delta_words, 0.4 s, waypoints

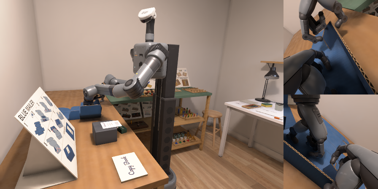R -353 398 1223, -9 100 -2, -91 -9 -40, 29, tips 18 15 108, 27 78 110, 6 44 74, -13 40 66. L -368 450 1108, 0 100 0, 48 0 -87, 29, tips 17 -15 108, 27 -77 109, 6 -44 75, -13 -40 66. Base. Camera 452, 1 25 97, 100 -4 0

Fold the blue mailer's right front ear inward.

R left 2 up 10 tipright 1 close 1t500500500i500496500m500500502r500500500 L down 18 near 1 ccw 1 open 9t499503503i501489504m500500500r500500499 B500500500
